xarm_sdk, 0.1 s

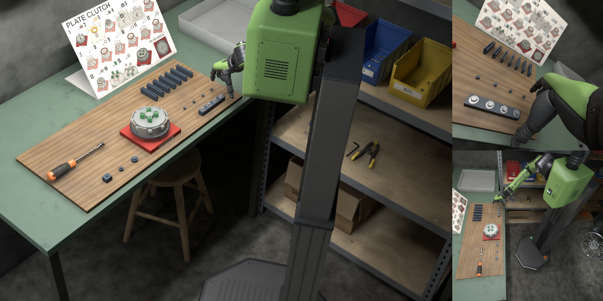R 284 -465 926, -1 -3 -100, 75 -66 1, 72, tips 16 -12 123, 15 105 124, 6 43 74, -10 40 66. Base. Camera -66 1304 2317, 13 -71 -69, -98 -21 4
arm.set_servo_cartesian([283.7, -464.9, 926.0, 179.5, 1.7, 49.0])
arm.set_gripper_position(633)
arm.move_thumb(15.6, -12.1, 122.8)
arm.move_index(15.3, 105.5, 123.5)
arm.move_middle(6.1, 43.3, 73.8)
arm.move_ring(-10.2, 40.1, 66.1)
base.move(0.0, 0.0, 0.0)

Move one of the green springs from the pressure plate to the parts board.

arm.set_servo_cartesian([285.7, -462.1, 926.5, 179.6, 1.7, 49.3])
arm.set_gripper_position(598)
arm.move_thumb(15.5, -5.2, 123.7)
arm.move_index(15.3, 98.0, 124.5)
arm.move_middle(6.0, 43.3, 73.5)
arm.move_ring(-10.2, 40.1, 65.5)
